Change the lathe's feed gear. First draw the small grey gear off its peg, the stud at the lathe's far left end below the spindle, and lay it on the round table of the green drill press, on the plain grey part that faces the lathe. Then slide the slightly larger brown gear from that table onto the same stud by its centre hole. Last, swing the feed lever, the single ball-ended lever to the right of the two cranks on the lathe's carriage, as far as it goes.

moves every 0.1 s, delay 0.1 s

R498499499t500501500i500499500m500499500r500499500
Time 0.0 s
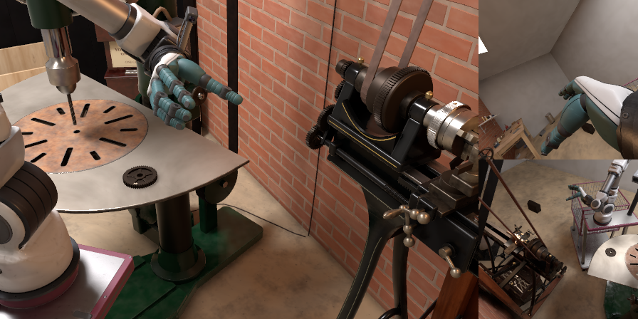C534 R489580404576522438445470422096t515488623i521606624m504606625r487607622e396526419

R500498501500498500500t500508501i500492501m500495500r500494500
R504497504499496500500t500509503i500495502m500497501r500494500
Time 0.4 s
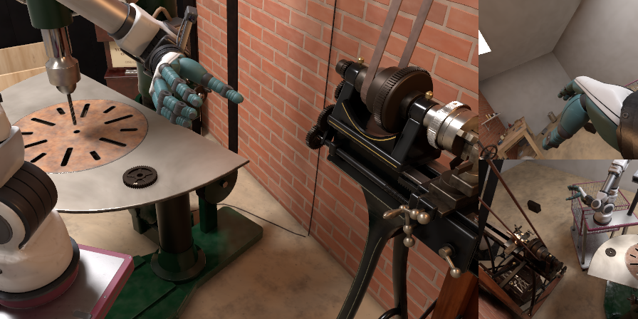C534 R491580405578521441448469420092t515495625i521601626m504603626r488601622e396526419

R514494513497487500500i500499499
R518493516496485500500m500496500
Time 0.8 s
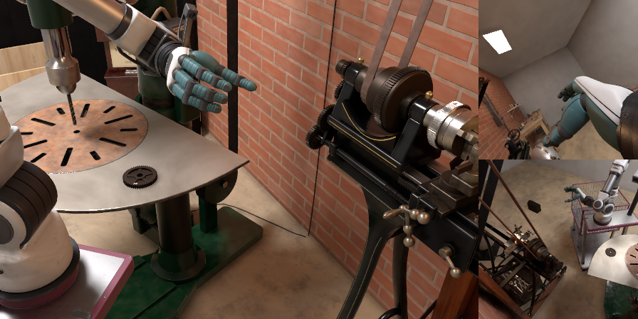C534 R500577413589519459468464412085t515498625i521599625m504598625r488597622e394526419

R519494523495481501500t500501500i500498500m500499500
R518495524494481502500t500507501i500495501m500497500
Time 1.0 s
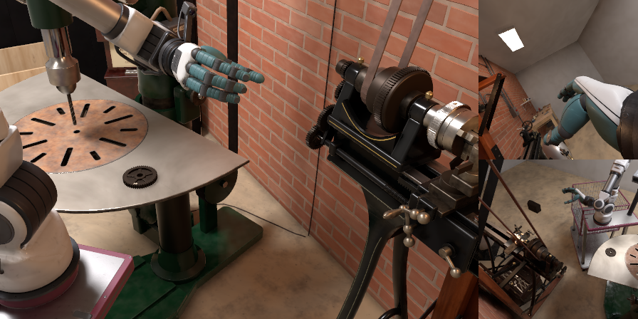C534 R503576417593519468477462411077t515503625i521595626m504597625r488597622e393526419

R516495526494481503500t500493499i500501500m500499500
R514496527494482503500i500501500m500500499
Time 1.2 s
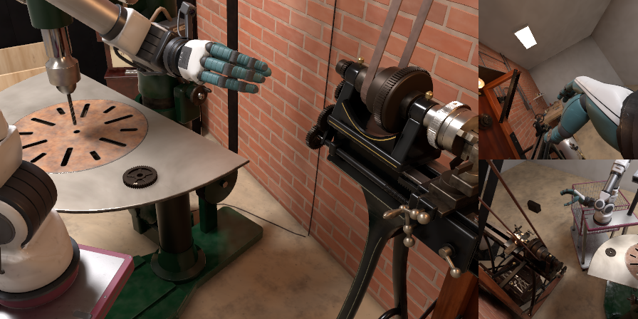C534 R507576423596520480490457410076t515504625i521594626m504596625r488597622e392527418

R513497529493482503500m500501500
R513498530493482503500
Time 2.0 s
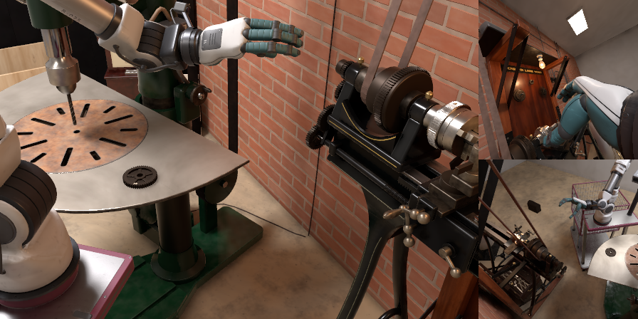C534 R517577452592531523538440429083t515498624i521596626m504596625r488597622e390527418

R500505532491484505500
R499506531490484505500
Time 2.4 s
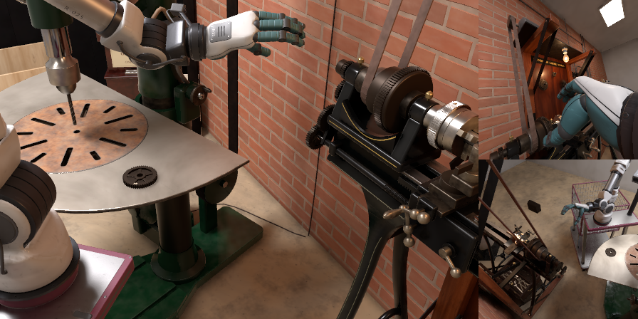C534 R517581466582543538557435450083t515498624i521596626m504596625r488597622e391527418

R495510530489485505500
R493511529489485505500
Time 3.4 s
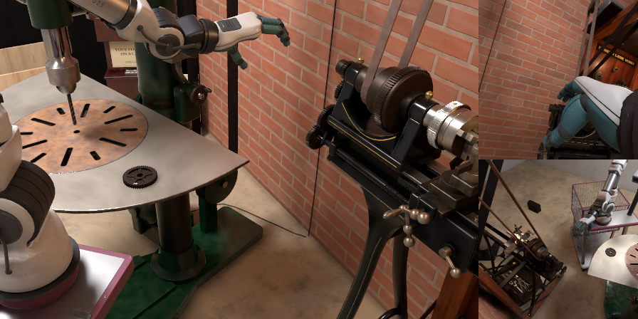C534 R509597495548575546578440516083t515498624i521596626m504596625r488597622e398526416

R490514515487487504500
R490515514486487504500
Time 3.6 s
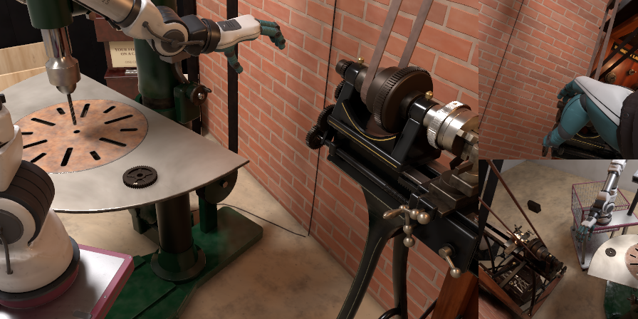C534 R507601498542580543578444529083t515498624i521596626m504596625r488597622e400526416

R491515512486488503500
R492514510486489503500
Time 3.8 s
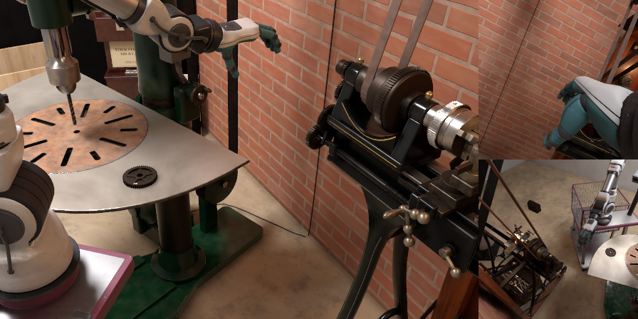C534 R505605501536586537576450542083t515498624i521596626m504596625r488597622e402526417

R493515509485488502500
R493514508485488502500
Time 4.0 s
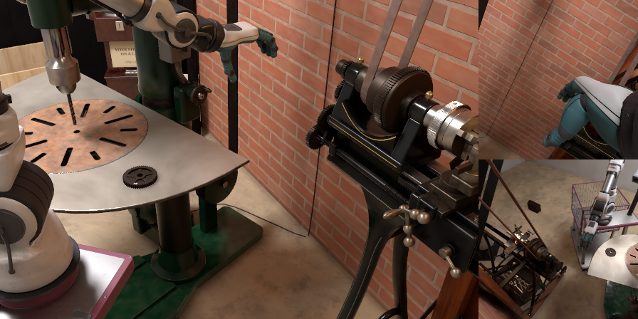C534 R504608503531590531573457553083t515498624i521596626m504596625r488597622e405526417

R495514506485489502500
R496514505485489502500
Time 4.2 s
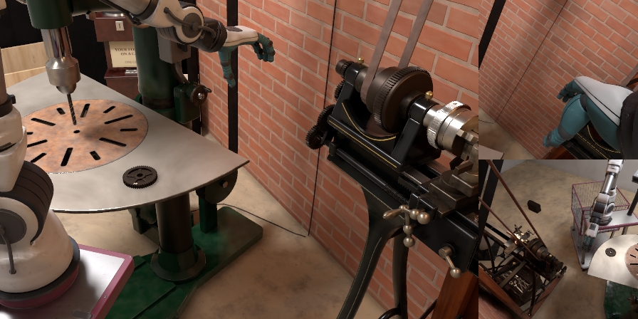C534 R502612504528593523568464564083t515498624i521596626m504596625r488597622e408526417

R499514503484489501500
R501513502484489501500e524503501
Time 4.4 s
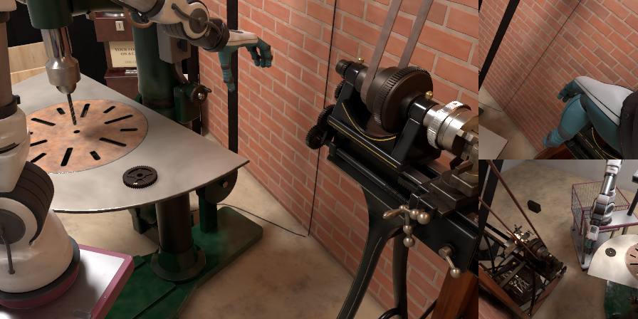C534 R502616505525596514563473572083t515498624i521596626m504596625r488597622e412527418

R502513501484490500500e526504502
R505513500484491499500e525505504
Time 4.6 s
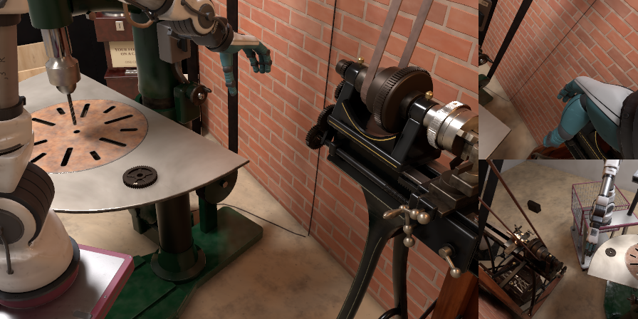C534 R503619505524597504557483580083t515498624i521596626m504596625r488597622e417527418

R508512500484491499500e525506508
R510512500483492499500e526507510
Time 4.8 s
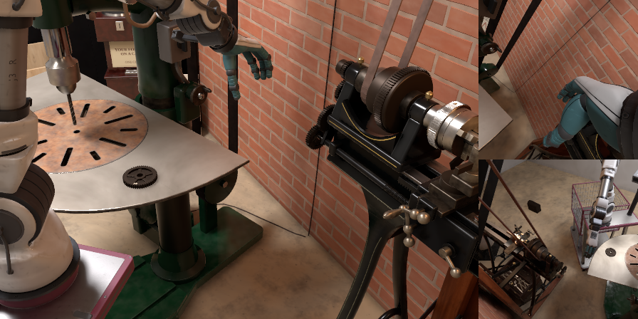C534 R505623505525596491550495586083t515498624i521596626m504596625r488597622e425529420

R512512500483492498500
R514512500483493498500
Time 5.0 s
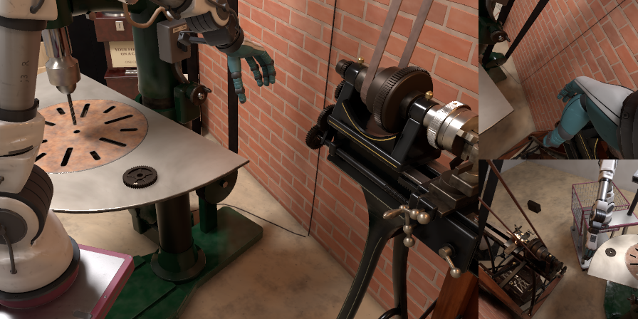C534 R507625505526595483546503589083t515498624i521596626m504596625r488597622e428530421

R517513500483494497500
R519513501482494496500
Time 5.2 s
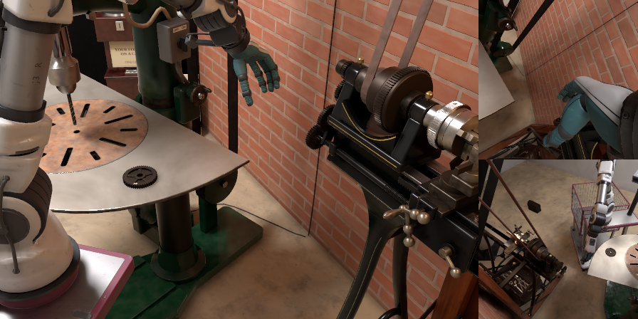C534 R511628504529592472542514590083t515498624i521596626m504596625r488597622e433532424

R520512502482495496500
R522513503482496495500
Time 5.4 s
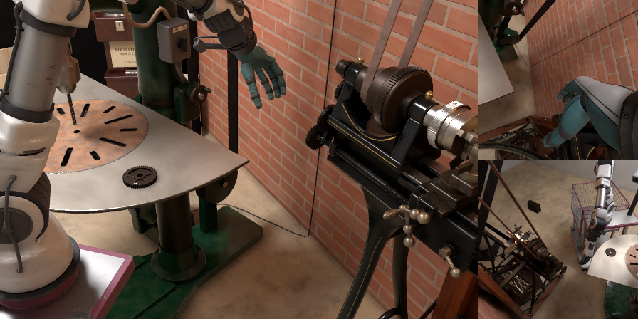C534 R515631504533587462539524589083t515498624i521596626m504596625r488597622e439534428

R523514505482497494500
R523515507482498494500
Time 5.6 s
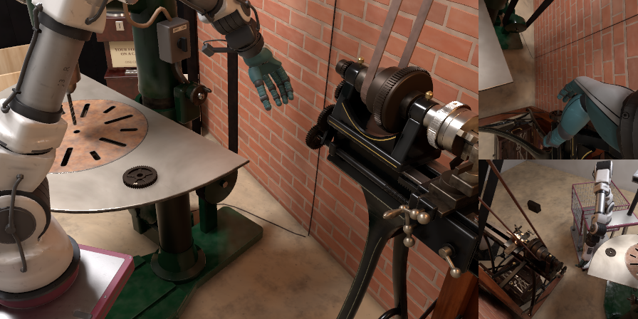C534 R521634505537580452537535586083t515498624i521596626m504596625r488597622e444538433

R521516508482499493500
R521516509482499492500
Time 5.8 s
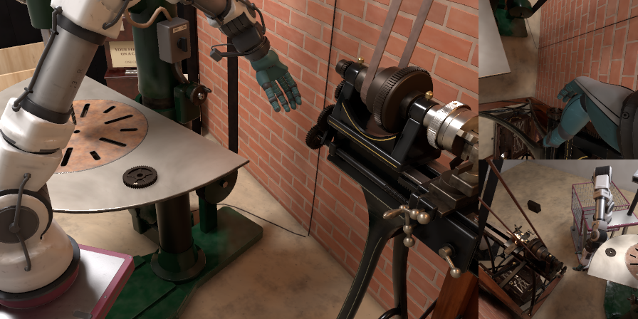C534 R526637506540571442538544581083t515498624i521596626m504596625r488597622e450542439

R518516511482500492500
R516517512483501492500
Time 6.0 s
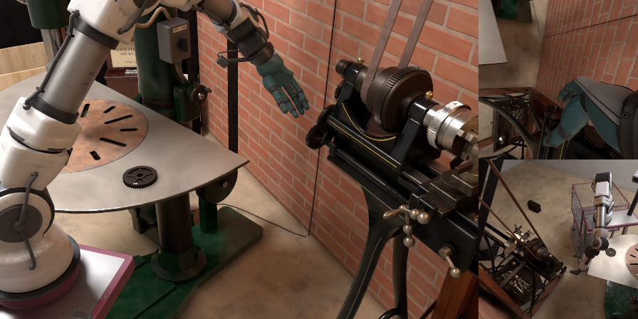C534 R531640508544560434540553575083t515498624i521596626m504596625r488597622e454547447

R512517514483501491500
R509517515483501490500
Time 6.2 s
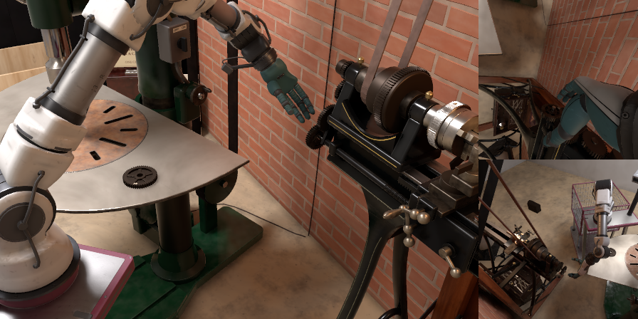C534 R534644511547549426545559567083t515498624i521596626m504596625r488597622e457553455

R505517516484501489500e507535539
R502517517485502489500
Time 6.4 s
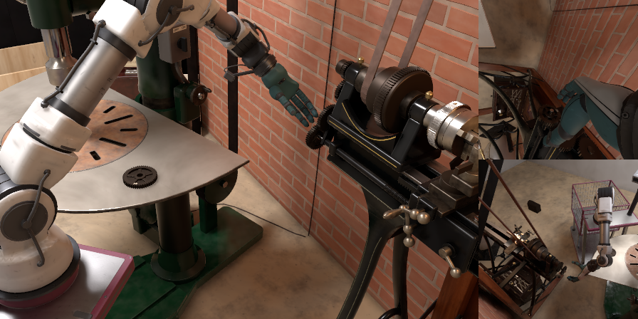C534 R536648514549536421549564559083t515498624i521596626m504596625r488597622e458560464

R499516518485502489500
R495514518486502489500
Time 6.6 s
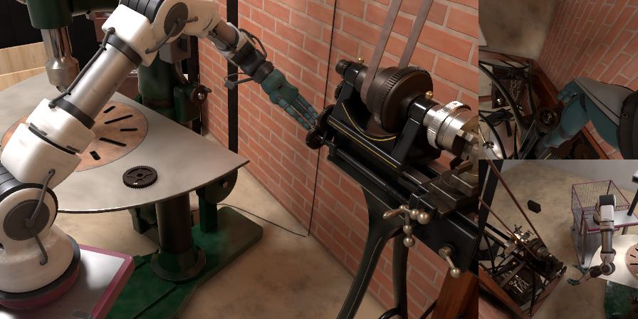C534 R537652518550519416557566549083t515498624i521596626m504596625r488597622e459572476

R496512511488502490500
R499509503491501491500
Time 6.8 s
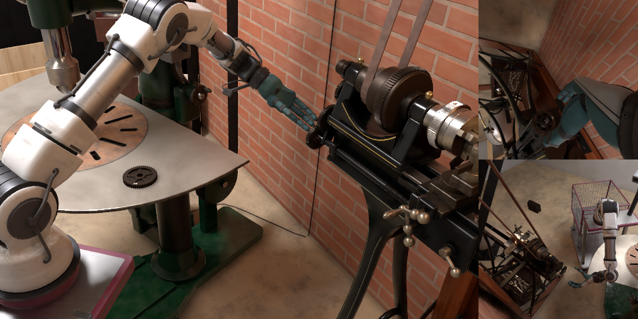C534 R536654521550510414562566543083t515498624i521596626m504596625r488597622e458576480

R503505495494501494500
R504502491
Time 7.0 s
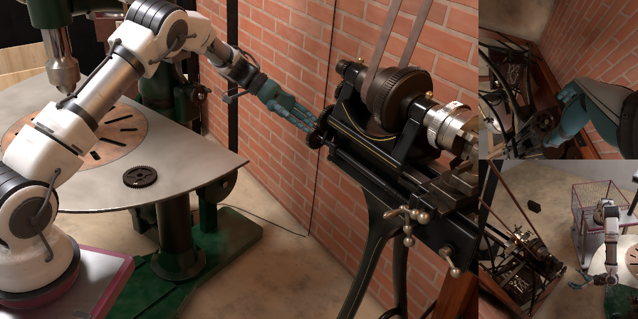C534 R536655521549502413566564539083t515498624i521596626m504596625r488597622e458581484

R504499491
R501498495
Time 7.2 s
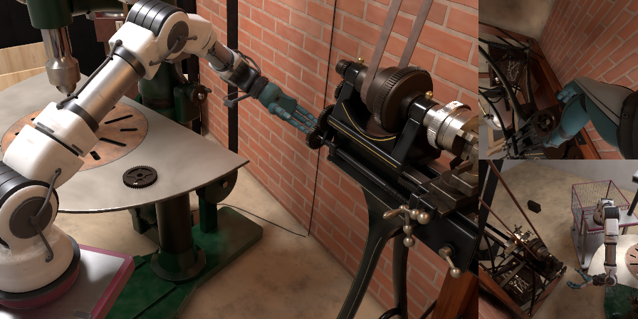C534 R538656519549500413567564538083t515498624i521596626m504596625r488597622e458582485

hold
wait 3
R499497499
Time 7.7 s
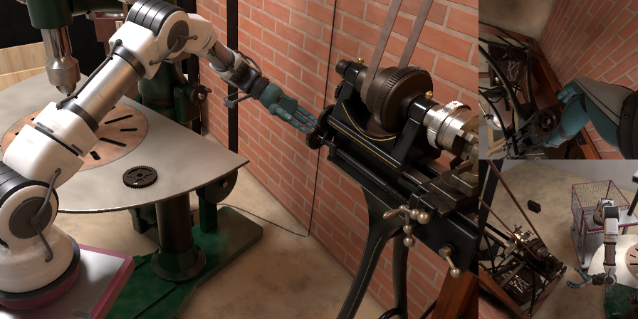C534 R538656519549500413567564538083t515498624i521596626m504596625r488597622e458581485

R499496498
hold
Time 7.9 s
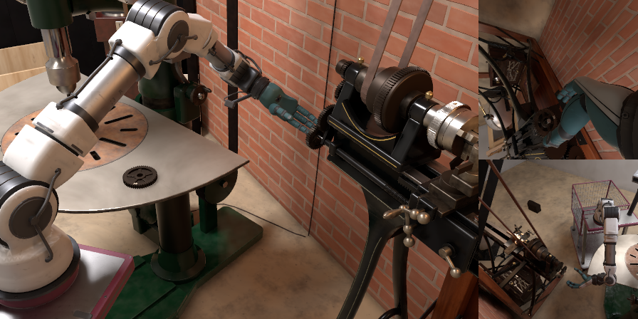C534 R538656519549500413567564538083t515498624i521596626m504596625r488597622e458581485

hold
hold
R502498494
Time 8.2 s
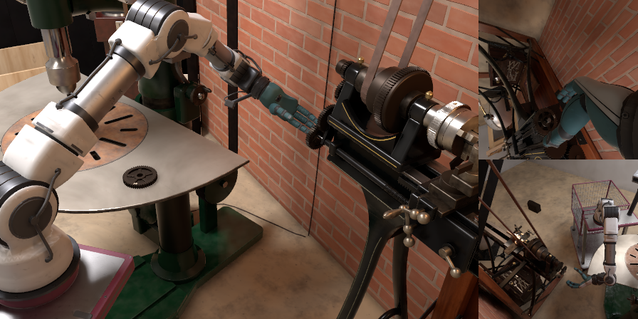C534 R538656518549500413567564538083t515498624i521596626m504596625r488597622e458581484

R506498488500499500500
R511498482
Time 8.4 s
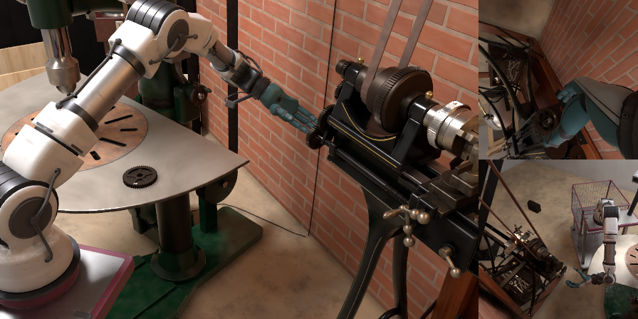C534 R539656517549500413567564538083t515498624i521596626m504596625r488597622e458581484

R512499479501499500500
R513499478
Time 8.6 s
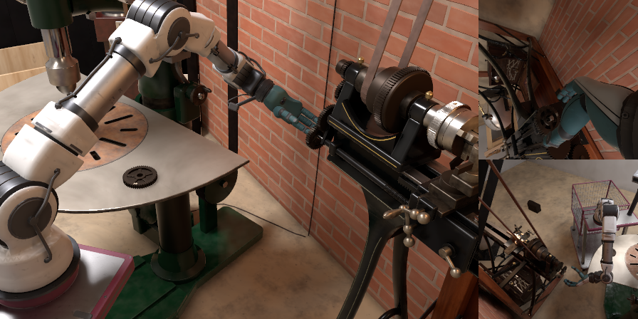C534 R541656513550501413566564539083t515498624i521596626m504596625r488597622e459579482

R510498481
R507498485
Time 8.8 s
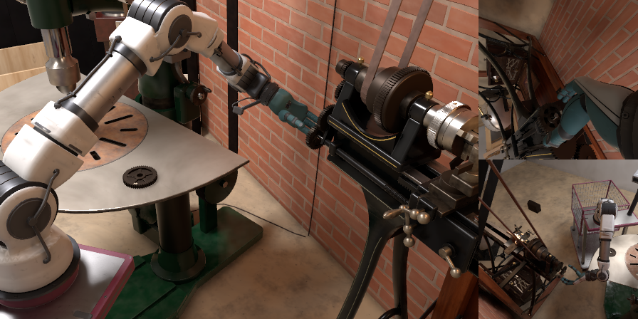C534 R544656509550501414566564539083t515498624i521596626m504596625r488597622e460577480

R505498489
R502498494
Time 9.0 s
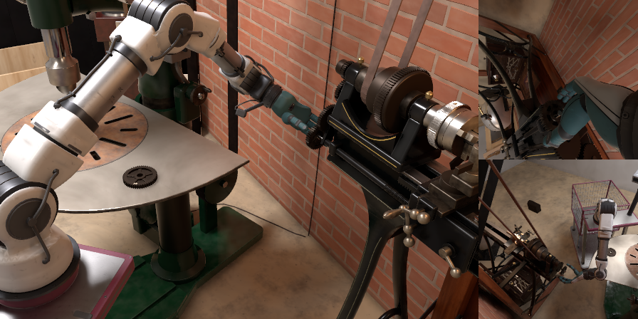C534 R546656506550501414566564539083t515498624i521596626m504596625r488597622e461576478

hold
hold
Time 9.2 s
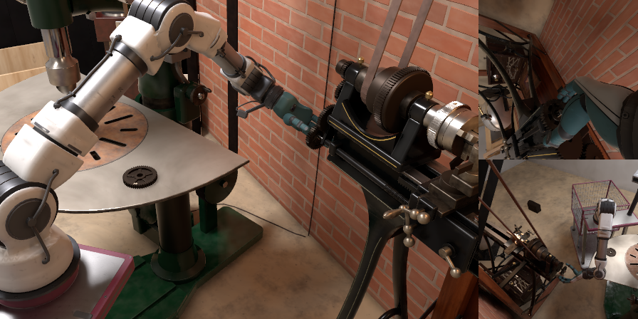C534 R546656505550501414566564539083t515498624i521596626m504596625r488597622e461576478

Rt500505500i500497500m500495500r500495500
hold
Rt500505500i500497500m500495500r500495500
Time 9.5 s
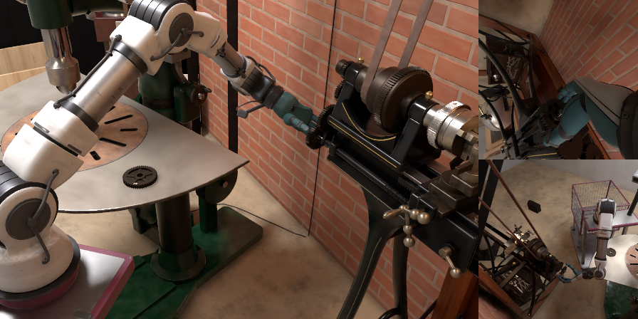C534 R546656505550501414566564539079t515500624i521594626m504594625r488594622e461576478

Rt500505500i500497500m500495500r500495500
Rt500505500i500497500m500495500r500495500
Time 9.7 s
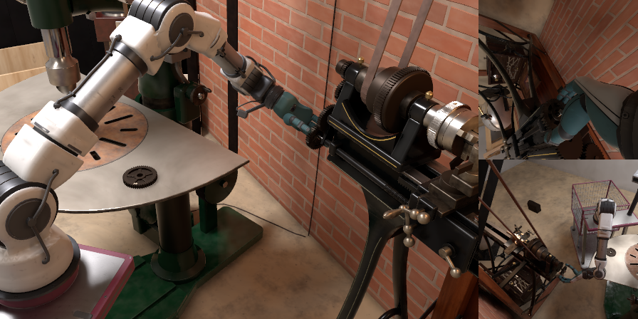C534 R546656505550501414566564539074t515503624i521593626m504591625r488592622e461576478

Ri500497500m500495500r500495500
Rt500504500i500497500m500495500r500495500
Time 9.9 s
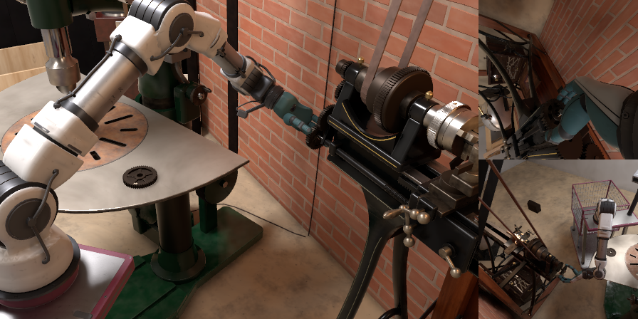C534 R546656505550501414566564539068t515506624i521590626m504588625r488588622e461576478

Rt500499500i500497500m500495500r500495500
Ri500497500m500499500r500495500
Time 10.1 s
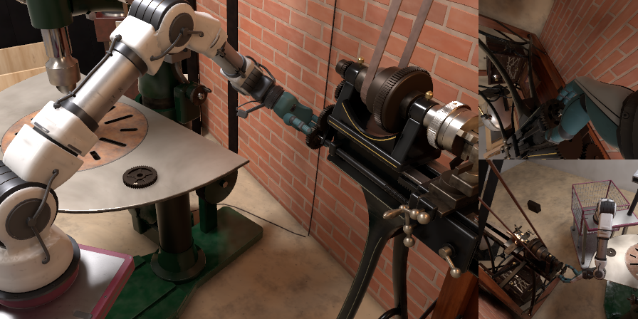C534 R546656505550501414566564539065t515507624i521589626m504586626r488585622e461576478

Ri500497500r500495500
Ri500497500r500495500
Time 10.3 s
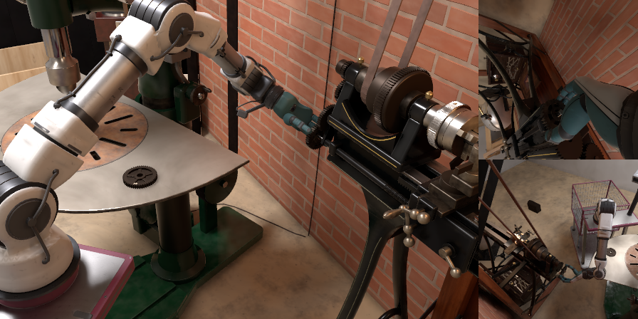C534 R546656505550501414566564539066t515506624i521587626m504585626r488582622e461576478

R498498499i500496500r500495500
Rt500507500i500498500m500498500r500501500
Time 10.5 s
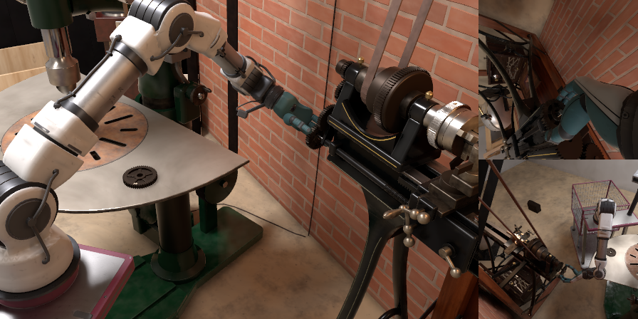C534 R546656505550501414566564539066t515505624i521586626m504585626r488579622e461576478

Rt501520499i500491500m500494499
Rt501531496i500485499m500491498
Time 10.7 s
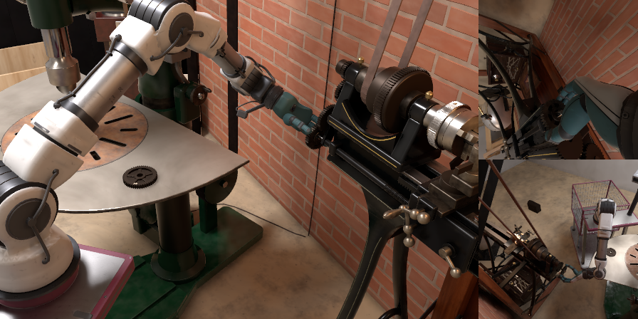C534 R546656505550501414566564539064t515507624i521586626m504585626r488579622e461576478

Rt502531495i499482498m500490498
Rt502532495i499480498m500487498r500499500
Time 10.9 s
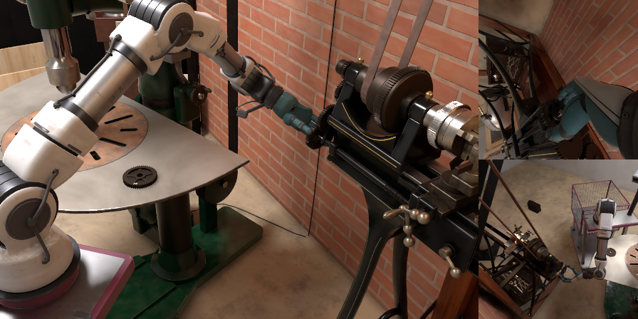C534 R546656505550501414566564539061t515509625i521585626m504585625r488580622e461576478

Rt502532494r500498500
hold
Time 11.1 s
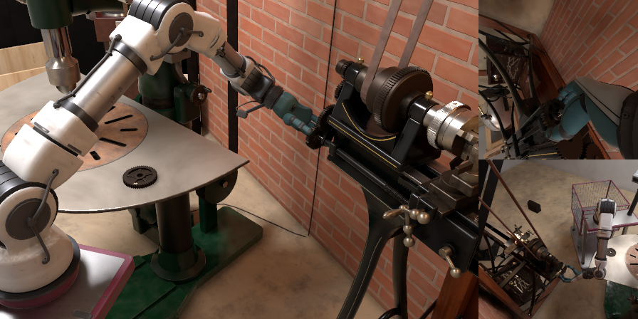C534 R546656505550501414566564539060t515509625i521585626m503584625r488579622e461576478

hold
R496497505
R492496511
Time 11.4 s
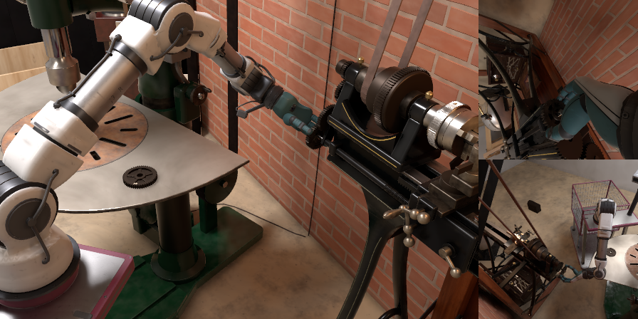C534 R546656505550501414566564539060t516510625i521585626m503584625r488579622e461576478

R488496519e498506507
R485497522501499501500
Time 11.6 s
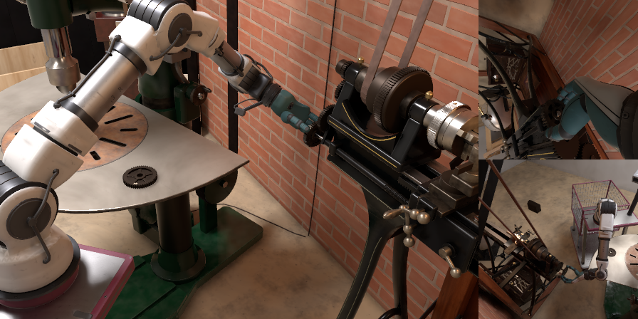C534 R544655508550501414566564539060t516510625i521585626m503585625r488579622e460576479

R482499521503498504500
R480500516505497508500
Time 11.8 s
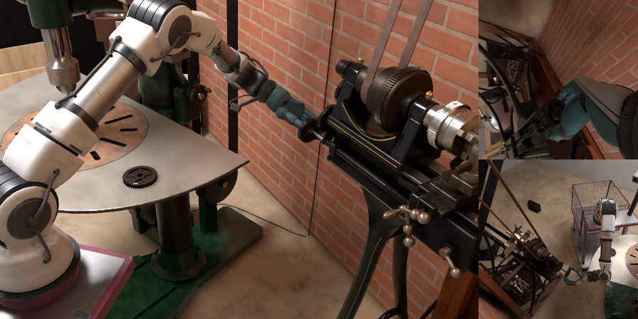C534 R541656513551503414565565541060t516510625i521585626m503585625r488579622e460577480

R480500509508496511500
R482501501509495513500t500531494i499479497
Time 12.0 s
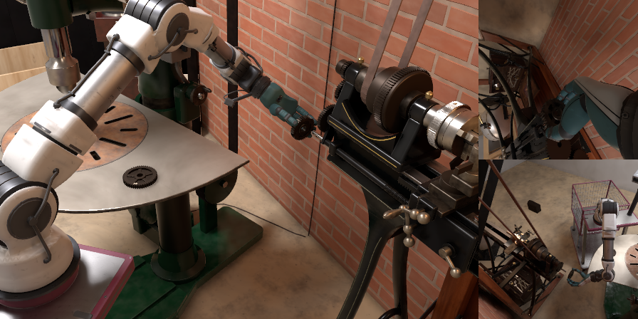C534 R537656517553510416559567545060t516510625i521585626m503585625r488579622e459576480

R483500498510495514500
R483501498511495515500
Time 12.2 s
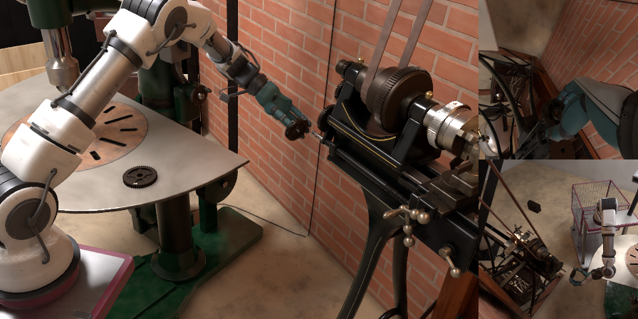C534 R534658517555521419550569552060t516510625i521585626m503585625r488579622e459571476

R483501498511495515500
R482502497510494515500
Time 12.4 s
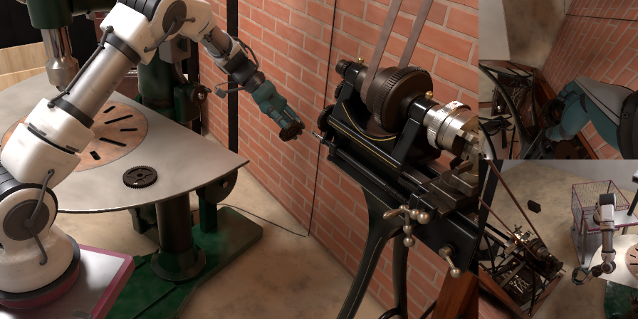C534 R530659517555534423540570559060t515510625i521585625m503585625r488579622e459567471

R480501498510494515500e508485472
R479501498511495514500
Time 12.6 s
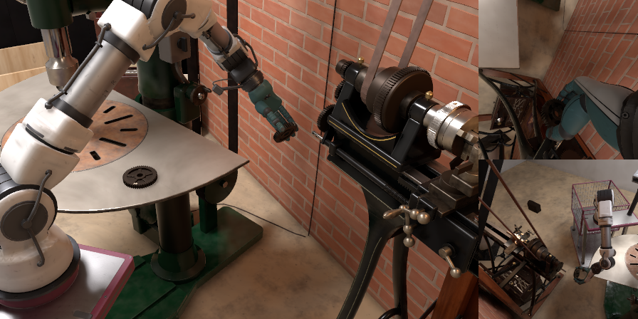C534 R526660517554545429530569566060t515510625i521585625m503585625r488579622e460563466

R477501498511495514500
R473501498511494515500
